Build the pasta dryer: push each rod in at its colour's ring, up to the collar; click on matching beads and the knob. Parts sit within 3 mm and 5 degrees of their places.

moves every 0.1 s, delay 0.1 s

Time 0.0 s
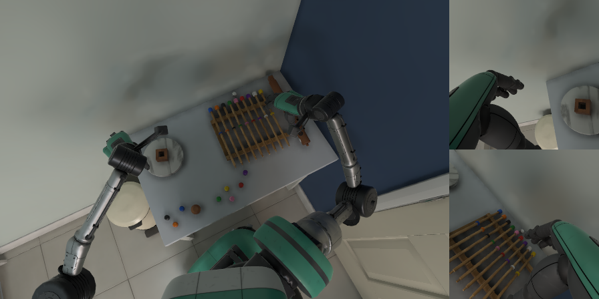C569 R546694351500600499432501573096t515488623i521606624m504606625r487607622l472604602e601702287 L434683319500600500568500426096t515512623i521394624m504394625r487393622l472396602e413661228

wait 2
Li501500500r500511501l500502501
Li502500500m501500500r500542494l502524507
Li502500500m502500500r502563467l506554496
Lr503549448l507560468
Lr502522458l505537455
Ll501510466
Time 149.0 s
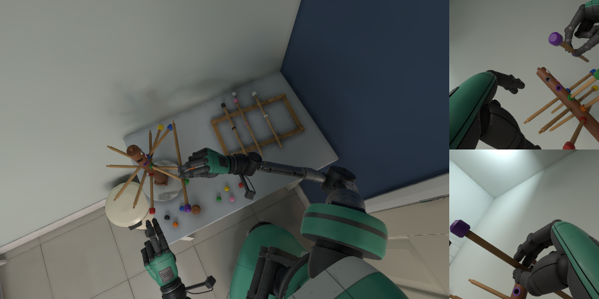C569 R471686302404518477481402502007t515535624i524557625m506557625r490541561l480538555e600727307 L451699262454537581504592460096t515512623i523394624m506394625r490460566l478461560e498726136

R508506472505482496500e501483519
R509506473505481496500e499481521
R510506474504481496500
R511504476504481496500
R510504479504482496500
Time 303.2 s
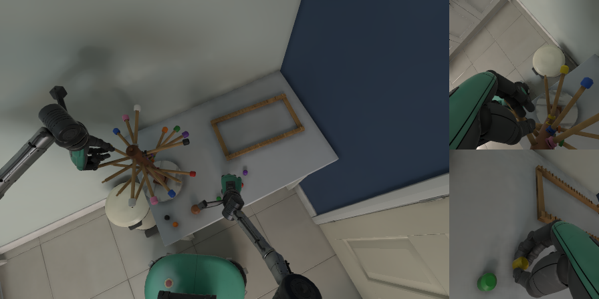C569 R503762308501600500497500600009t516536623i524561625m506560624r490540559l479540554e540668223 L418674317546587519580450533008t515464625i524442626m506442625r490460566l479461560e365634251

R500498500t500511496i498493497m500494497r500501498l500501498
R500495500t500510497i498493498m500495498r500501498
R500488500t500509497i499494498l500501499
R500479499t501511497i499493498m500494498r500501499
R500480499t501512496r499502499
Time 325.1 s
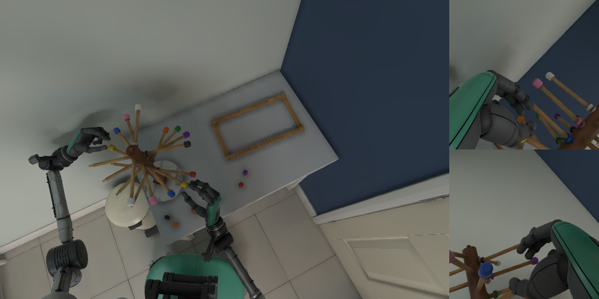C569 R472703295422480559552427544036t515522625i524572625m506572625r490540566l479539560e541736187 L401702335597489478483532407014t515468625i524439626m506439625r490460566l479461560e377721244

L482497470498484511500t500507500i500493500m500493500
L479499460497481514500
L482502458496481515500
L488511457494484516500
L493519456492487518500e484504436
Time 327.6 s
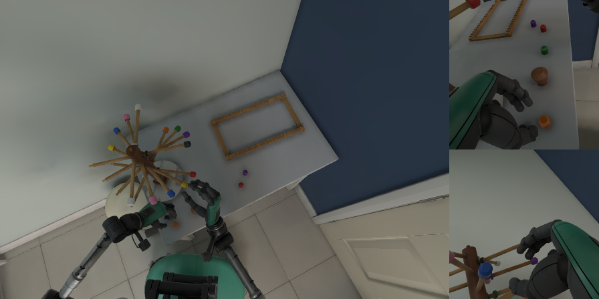C569 R472703295422480560553427544036t515522625i524572625m506572625r490540566l479539560e541735187 L449751275523596483441500419028t515474625i524432626m506432625r490460566l479461560e366732207

hold
hold
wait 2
L499500500
hold
hold
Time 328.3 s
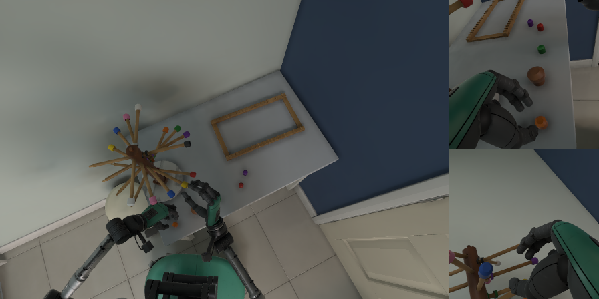C569 R472703295422480560552427544036t515522625i524572625m506572625r490540566l479539560e541735187 L449752275523596483440500420028t515474625i524432626m506432625r490460566l479461560e367732207

hold
L502511498
L505522496
L506526495
L506522496
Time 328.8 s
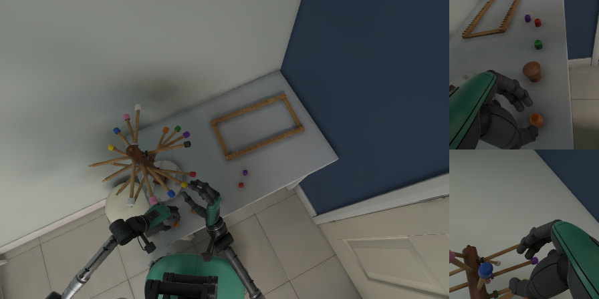C569 R472703295422480560552427544036t515522625i524572625m506572625r490540566l479539560e541735187 L451758274523596483440500420028t515474625i524432626m506432625r490460566l479461560e367733205

L503513498
L501504499
hold
hold
Lt500494500i500506500m500505500
hold
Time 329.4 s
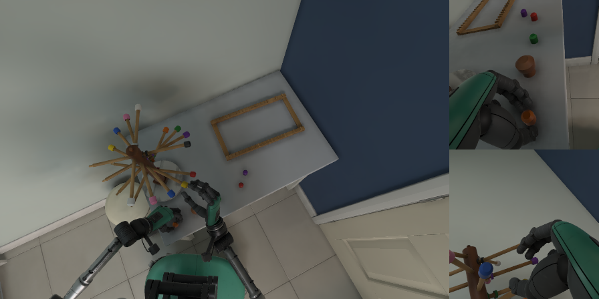C569 R472703295422480559552427544036t515522625i524572625m506572625r490540566l479539560e541735187 L452763273523596483440500420027t515474625i524432626m506432625r490460566l479461560e368733203

Lt500494500i500506500m500505500
Lt500499500i499502500m500501500
Lt501491497i499506498m500504498r500500499l500500499
Lt502483494i498509497m500507497r500500497l501500497
Lt502481494i499510497m499508497
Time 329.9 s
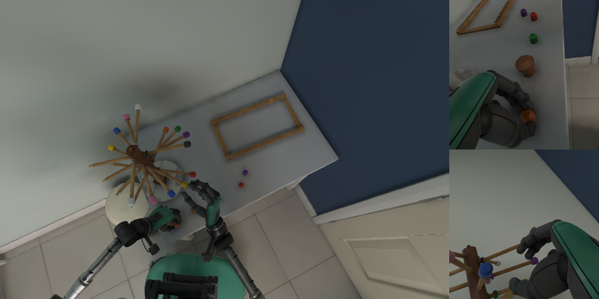C569 R472703295422480560552427544036t515522625i524572625m506572625r490540566l479539560e541735187 L452763273523596483440500420014t515467624i524439625m506438624r490460565l478461559e368733203

Lt501484495r500500497l501499497
Lr500500497
Lt501486496l500500498
Lt501488496i498507497m500506498r500500497l500500498
Lt501490497m501505499l500500498
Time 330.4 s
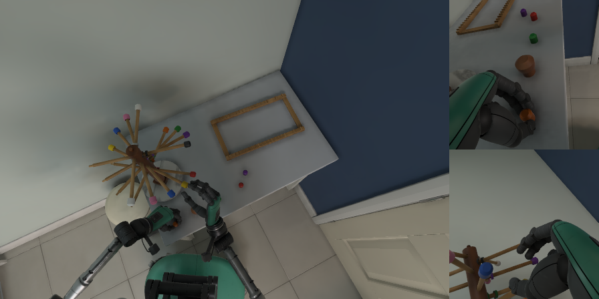C569 R472703295422480559552427544036t515522625i524572625m506572625r490540566l479539560e541735187 L452763273523596483440500420012t515466624i524440625m505438624r490460561l479460555e368733203

Lt501491497i498505498m501504499r500499497l500499498
Lt501492497l500499498
Li499505499r500499498l500499498
Lr500499498
L500498500t501488497i499506498m499505498
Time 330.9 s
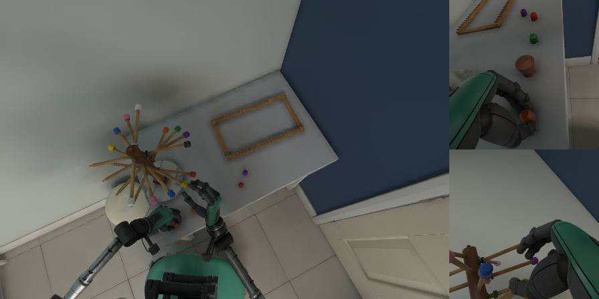C569 R472703295422480560552427544036t515522625i524572625m506572625r490540566l479539560e541735187 L452763273523596483440500420013t515467624i523440625m507438625r490459557l478459552e368733203

L500495500i499507498r500499499
L500488500r499498499
L500480500t501489497i499506498m500505498
L500480500t501491497
L500489500t501492497i499505498m500504498
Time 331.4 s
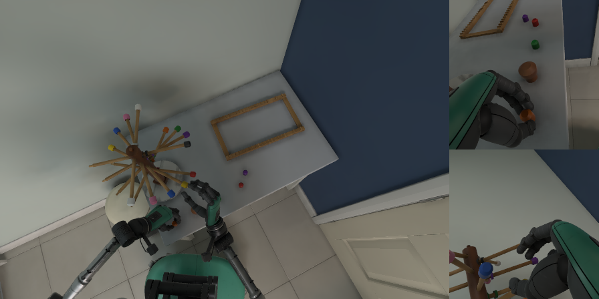C569 R472703295422480559552427544036t515522625i524572625m506572625r490540566l479539560e541735187 L452757273523596483440500420012t515466624i524440625m506438625r490457556l478458551e368733204

Lt501493498
Lm500503499
Lt501489497i499506498m500504498
Lt501487496m500505498e493495507
Li499507498e479486517
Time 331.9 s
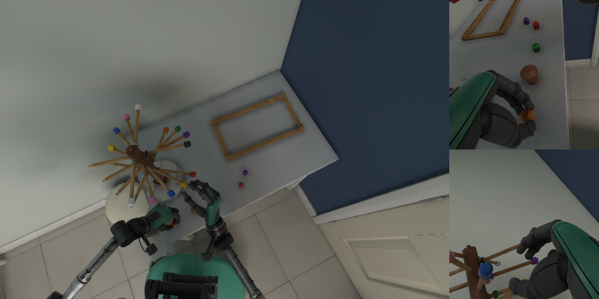C569 R472703295422480559552427544036t515522625i524572625m506572625r490540566l479539560e541735187 L452755273523596483440500420012t515467624i524440625m506439624r489457556l478458551e368733205

Le470477525
Le470473527
Le474471527
Le478471526
Le482471524
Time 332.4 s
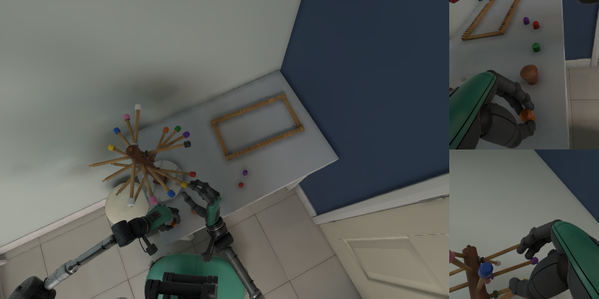C569 R472703295422480560552427543036t515522625i524572625m506572625r490540566l479539560e541736187 L452755273523596483440500420012t515466624i524440625m506439624r489457556l478458551e355722217

Lt501486496i498508498m500506498e485472522
Lt501488497i498507498e488473521
L499500500t501490497i499506498m500505498e490474520
Lt501491497e492475519
Lt501492498i499505499m500504499e494476517
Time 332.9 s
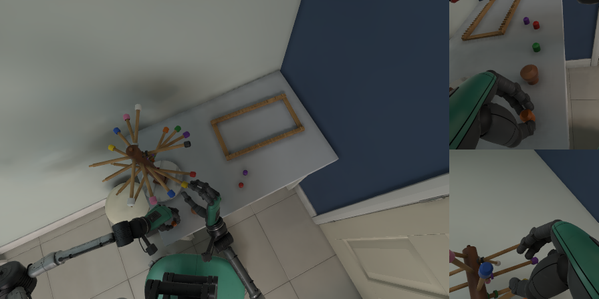C569 R472703295422480560552427544036t515522625i524572625m506572625r490540566l479539560e541736187 L452755273523596483440500420012t515466624i524440625m506438625r489457556l478458551e347707228

Lt501493498i499504499m500503499e497483512
L500499501
Lt501494498
Lt501495499i499504499m500502499r500500501
Li499503499
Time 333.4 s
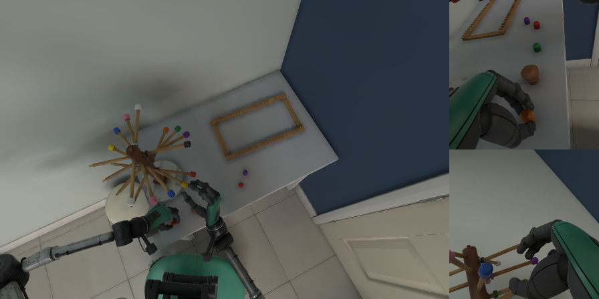C569 R472703295422480560552427544036t515522625i524572625m506572625r490540566l479539560e541736187 L452755273523596483440500420013t515467624i524440626m506438625r489457556l478458551e345700233

Rt500504500i500497500m500498500 L500500500500500499500t501493498i499504498
Rt500506500i500492500m500492500 L498499505503497491500
Rt500506500i500490500m500490500 L495498509508494482500
Rt500506500i500494500m500495500 L491497505510493477500t500492498i499505499m500504499
Rt500505500i500496500m500496500 L489496497510494476500t501487496i499508498m500506497
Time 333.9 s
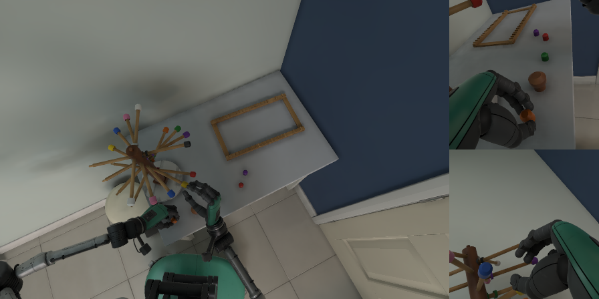C569 R472703295422480559552427544021t515528625i524564626m506564625r490540566l479539560e541736187 L451755276540591491446516417013t515467624i524440625m506438625r490457557l478458551e342700229

Rt501509498i499496499m500496499r500500499l500500499 L490496491509495480500t501484495i499509497m500508497
Rt500502500i500499500m500498500 L493497486507497485500r500500499
L494497485505497487500
Rl501500500 L494497485505497487500t502486496i498507498
L492498482505497488500t502487496m500506497
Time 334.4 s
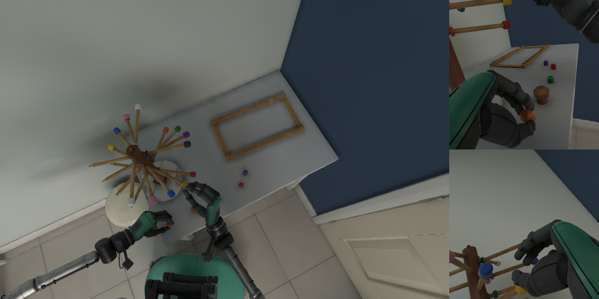C569 R472703295422480559552427544014t515532625i524561625m506561625r490540566l478539559e541736187 L447752271566575506462541417012t514466624i524441625m506439625r490457556l478458551e337701209

L490499479505496488500t502489497i498506498m500505498
L489498477505496488500t501490497i499506498
L489498477505496489500t501492497i499505498m500504498e521508442
L493499485503498493500t500492498m500504499e517505461
L497501494501499497500t501491498e508502484
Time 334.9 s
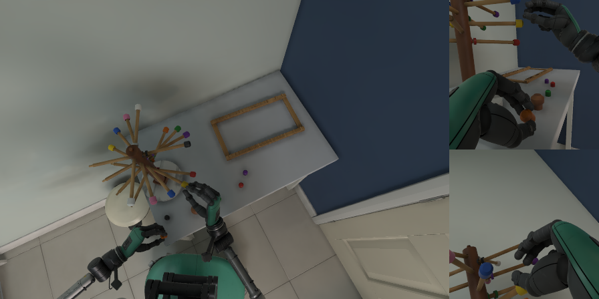C569 R472703295422480559552427543014t515532625i524561626m506561625r490540566l479539559e541736187 L442750261579559517477555420013t515467624i524440625m506439624r490457556l478458551e344708179

Lt501488497i499506498m500505498
Lt501491498i499504499m500504499
Lt501493498m500503499
Lt500494498 B501496504
Lt500495499i500504499m500503499r500500501 B503488511
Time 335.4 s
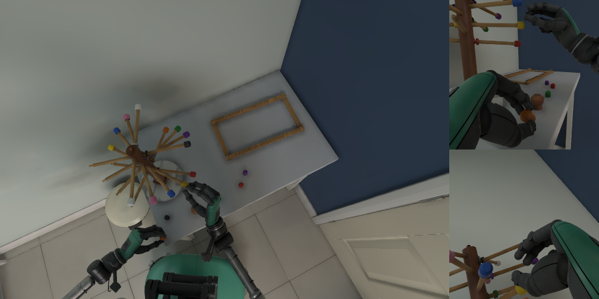C569 R472703295422480559552427544014t515532625i524561626m506561625r490540566l479539559e541735187 L442751260580558518478555420013t515467624i523440625m506438625r490457556l478458551e346708175

Li500503499m500502499l501500501 B507477520
Lr500501502 B510466528
Lt501495499l501501502 B513457537
Lt501496499i499502500r500501502 B515450544
Ll500501502 B518444550
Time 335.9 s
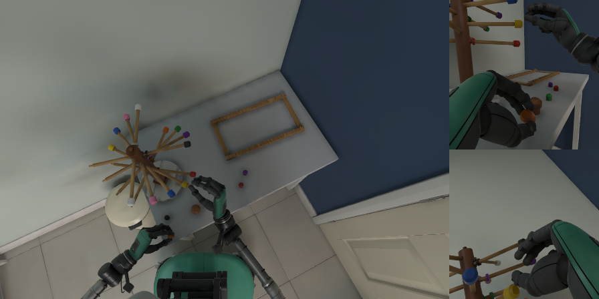C569 R478703299417480552548427548014t515532625i524561626m506561625r490540566l479539559e554735197 L451751262578558525486555418014t515468625i524440625m506438625r490458558l479459553e360708169

Lt500496499r500500501 B520439554
Li500503499r500500501 B521436556
Lt500497499i500502499m500501499 B521434557
Lt500498499r500501501l501500501 B521435557
Lt500497499m500501500r500501502 B521437556
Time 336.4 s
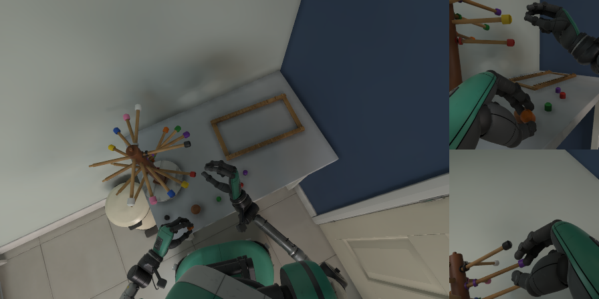C569 R487703311408480534537427557014t515532625i524561626m506561625r490540566l479539559e582735225 L468751270571558540502555417014t515468625i524440626m506438625r490458560l478460554e398708160

Lt500494499m500502500 B519441552
Lt501490498i499504499m500503499r500499499l500500499 B517446547
Lm500504498r500500497l500499498 B514453541
Lt501493498i499505499r500500497 B512462534
Lt500495499i499504499m500503499r500499498l500499498 B508471526
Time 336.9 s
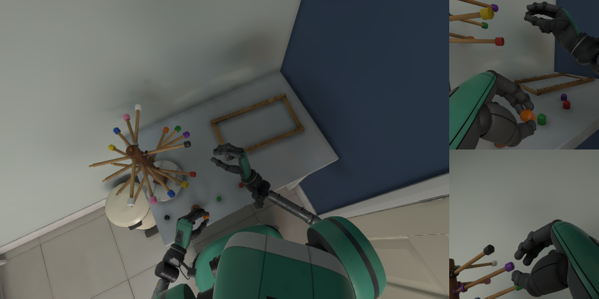C569 R494703324404479517527427563014t515532625i524561626m506561625r490540566l479539559e603735257 L482751279563558552517555418013t515467624i524440626m507438625r490459559l478459554e433708158

Lt500496499 B505481517
Li500503499r500500501l501500501
L499499498m500502500l501501502
Lt500497499i500502499r500501502
Lr500500502l500501502
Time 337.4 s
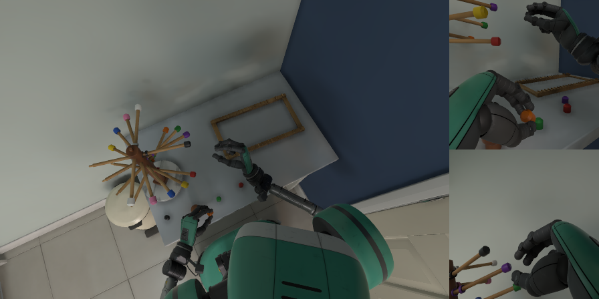C569 R494703326403480513524427564014t515532625i524561626m506561625r490540566l479539559e608735266 L485750281561558555520555419014t515468625i524440626m507438625r490459559l479459554e443708159

Lm500501499r500500502
Lt501497499i499501500r500500502l500501502
Lt501495499i499502500m499502499
Lt501494498
Lt500493498i500504499m500503499r500500498l500499499
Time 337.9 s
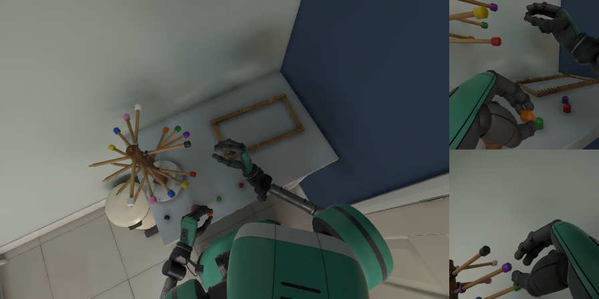C569 R494703326403480513524427564014t515532625i524561626m506561625r490540566l479539559e607735266 L485751281561558555520555419014t515468624i524440626m506438625r490459562l478461556e443708159

Lt500494499l501499498
hold
R497503508496498498500 L492495498503498498500r500499498l500499498
R489509525489495493500 L473485495510494495500t501495499i499503499
R482510538483491490500 L458477491515491493500r499500500l501500500
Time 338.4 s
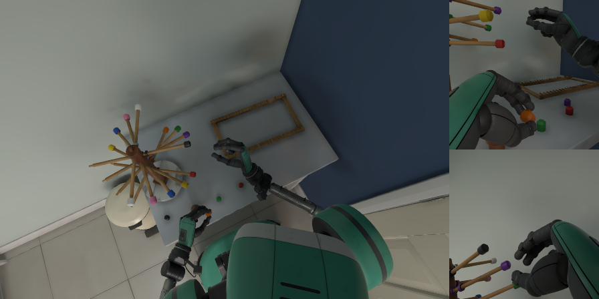C569 R494703327403481513523428566014t515532625i524561626m506561625r490540566l479539559e607735267 L483750281561556556522556420013t515467625i524440626m507438625r490459560l479460554e444708158

R478506543481490489500 L452474490517490492500t501496499i499502499m500502499l501501501
R475500542481489488500 L452474491517491492500t500497499r500500502
R471493539481488487500 L452474491516492492500r500500502l500500501
R468486536482488487500 L452474491515493491500t500497499i500502500m500501500l500500502
R465480533482487488500 L452474492515493491500t500494499m500502500e512512505
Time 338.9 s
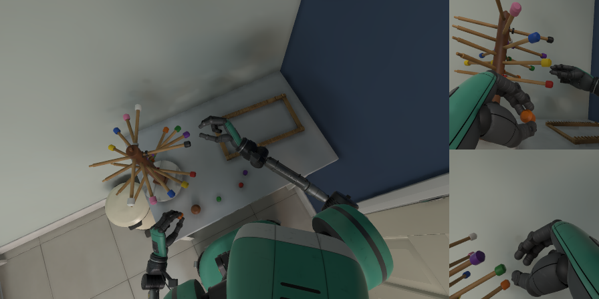C569 R480705349400504494493454589014t515532625i524561626m506561625r490540566l479539559e600733283 L457734276555527579543572446014t515468625i524440625m507439625r490459561l479460555e457709152

R463478529482487488500 L452474492515493491500t500492498i499503499r500500499l501500500
R461477525483487488500 L452474492515493492500t500494499l500500498
R460480518483486488500 L453474493515494492500t500496499
R459485513482486488500 L453473493515494492500t501497499i500502499
R460495507482487488500 L460477497513494493500t501497499m500502499r500500501l501500501
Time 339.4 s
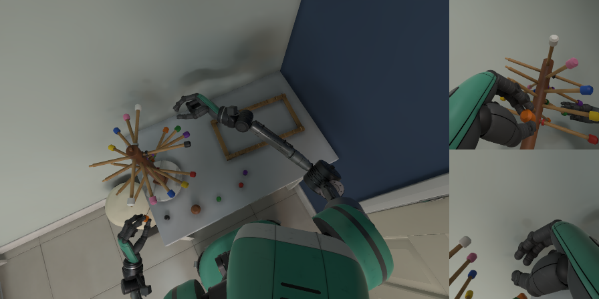C569 R461696360408518466464488593014t515532625i524561626m506561625r490540566l479539559e583719308 L431719272547496588559576472014t515468625i523440625m507438625r490459560l478460554e460715156

R462508501482488489500 L476485507508496496500t501497499i500501500l501500502
R466523496482489490500 L490492512504498498500t500496499i500502500r500500502
R473535493484490491500 L498496508502499499500t500494498i499503499r500500501
R479537488487493493500 Lt500495499r500500499l500500499
R485526484492496495500 L501500500
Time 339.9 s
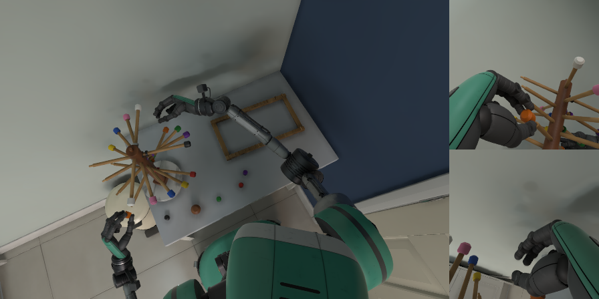C569 R444706358421518442446524581014t515532625i524561626m506561625r490540566l479539559e562708314 L422713275542484589564575483014t515467624i524440625m507438625r490459562l479460556e459721162

R490514482496498497500 Lt500494499m499503499
R494505485 Lr500500498l500500499
R497500489
Lt501495499
R500499499
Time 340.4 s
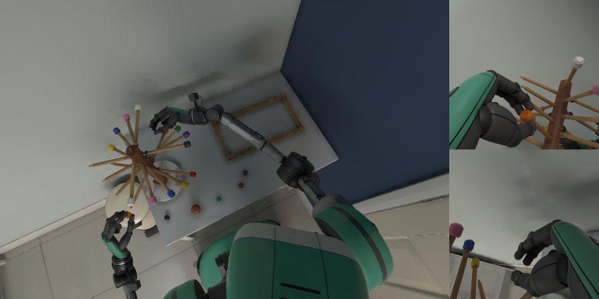C569 R439711351423518439445530578014t515532625i524561626m506561625r490540566l479539559e559710312 L422713275542484589564575483013t515467625i524440625m506438625r490459560l478460554e459721162

Li500502500
Lt500495499m500502499r500500501
L501499501499499500500t500496499l501500501
L502498504497498501500t500497499m500501499r500500502
R500500500499501500500 L503498507497498501500l500500502
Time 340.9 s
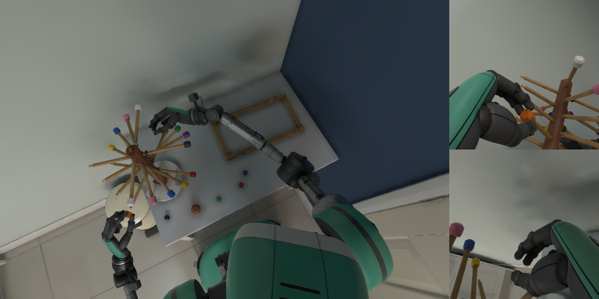C569 R439711351423518439445530578014t515532625i524561626m506561625r490540566l479539559e559710312 L422713275541485590564575483014t515468625i524440626m506438625r490459560l479460555e459721162

L503499508498499501500t499498499m500501500r500500502
R500500500500500500500 L503500508
L502500509t500495499
L502500507t501494499m500502499r500500499
Ll501500499
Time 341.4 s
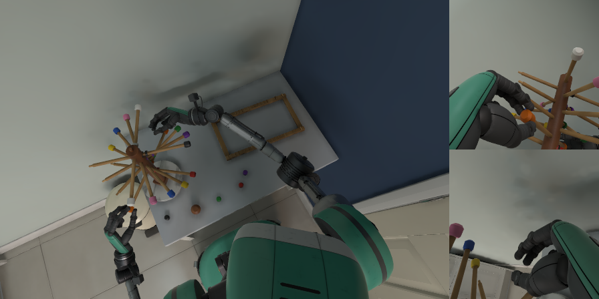C569 R439711351423517439446531578014t515532625i524561626m506561625r490540566l479539559e559710312 L424713280540488591564575482014t514468624i524440626m506438625r490459563l478460556e459722163

Rr500500501 L501500501t501495499
Lt500496499r500500499
Lt500497499
Lt500498499
Lm500501500r500500501l500500501
R500500499 Lt500496499m500502500
Lt500494499i499503499
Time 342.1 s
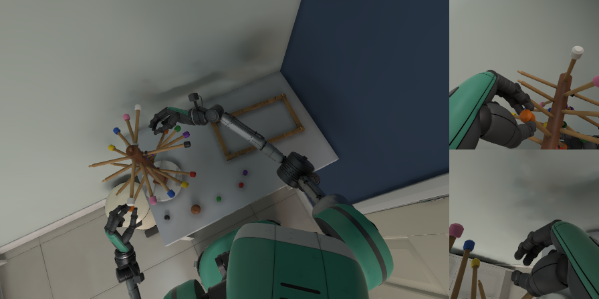C569 R439711351423517439446531578014t515532625i524561626m506561625r490540566l479539559e559710312 L424713280540488591564575482014t515468624i524440626m506438625r490459562l479460556e459722164

R500500499r500501500 Lt500493499m500503499r500500498l500500499
Lt500494499l500499498
Lt500496499
Lt500497499i500502499m500502499l500500499
Lt500499500i500501500m500501500l500501501
Rr500499501 Lt500499500i500499500m500499500r500500501
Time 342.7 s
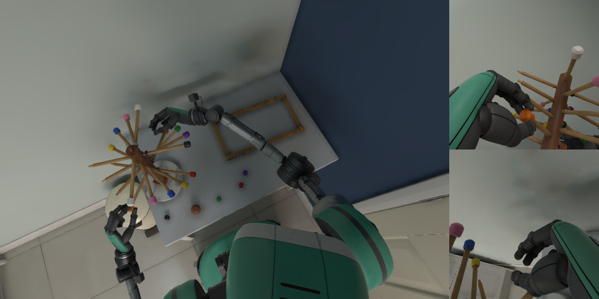C569 R439711351423517439445531578014t515532625i524561626m506561625r490541566l479539559e559710312 L424713280540488591564575482013t515467625i523440625m506438625r490459560l478459554e459722164

Lt500501500i500498500m500498500
Lt500502500i500498500m500498500
Lt500503500i500497500m500497500
Lt500505500i500494500m500495500
Lt500509500i500490500m500490500r500500502l500500502
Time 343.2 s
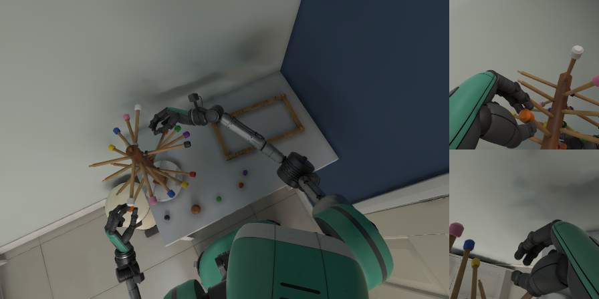C569 R439711351423517439446531578014t515532625i524561626m506561625r490540567l479539559e559710312 L424713281540488591564575482018t514470625i524438626m506436625r490459561l478460556e459722164

Rr500500499 Lm500494500r500501503l501501502
Lr500501503l501501502
Ll500500502
Lr500500502l500500502
L501499500
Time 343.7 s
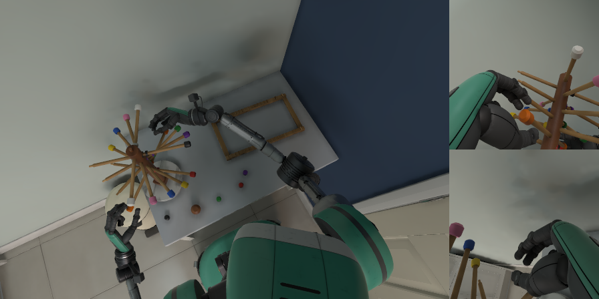C569 R439711351423517439446531578014t515532625i524561626m506561625r490540566l479539559e559710312 L424713280540488591564575482036t514478625i524428626m506428625r491460564l479461559e459722164

R500497500502500500500 L504497502502495499500t501500500
R501495500503500499500 L507494504503490499500
R501496500503501499500 L509492505504488499500
L509492506504488499500
R500499500 L509493506504487498500
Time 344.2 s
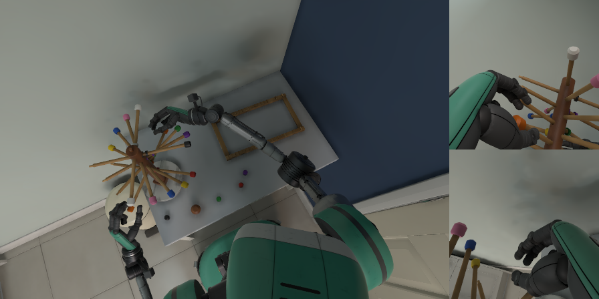C569 R440710351422520440446528580014t515532625i524561626m506561625r490540566l479539559e559709312 L426711282528483595566575494036t515479625i524428626m506428625r491460566l479461560e467726165

L509493506504488498500
R499500498 L507495506503492499500e517507509
R498500495 L504498507e501504505
R495500492 L504500508e496503504
R491501490 L505501510r499500502
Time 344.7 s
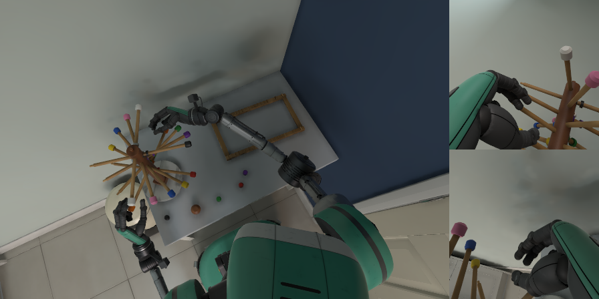C569 R440710351422521441447528580014t515532625i524561626m506561625r490541564l479539559e560710313 L429708285513478597568573507036t515479625i524428626m506428625r491459564l479461560e478731170

R489501487r500500502 L507501511
R488502485r500499504 L507501513r499500504
R489502484r500497506 L507501513
R490502485 L505501511r500501506
R492502488r500496508 L504501508
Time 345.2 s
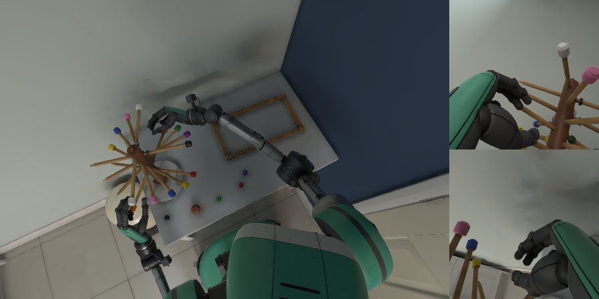C569 R438709350423522440446527580014t515532625i524561626m506561625r490543561l479539559e558709313 L430709287512480597567574507036t515479625i524428626m506428625r489457560l478461560e479731171

R494503492r500496509 L503500504r500502508
R496502494r500496508 L502499501r501502508
R497501495r500497507 L501499500r501502507
R497501495r500497505 L500500500r501502507
R497501496 L500500500r500502507
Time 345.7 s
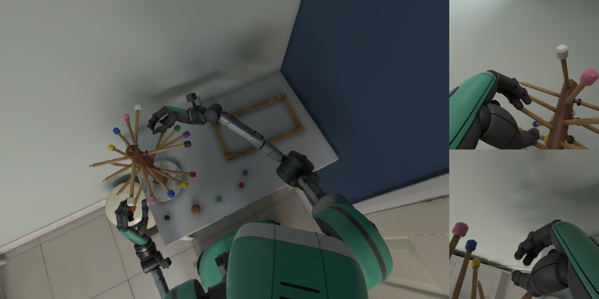C569 R438710351423521440446528579014t515532625i524561626m506561625r490540567l479539559e558709313 L430708285512480597567574507036t515479625i524428626m506428625r490459565l478461560e479731169

R498501496 Lr500502507
R498501497 L501499502
Rr500499501 L501499501
R498500497 L500500500r500501504
R500500501r501500500 L498500496
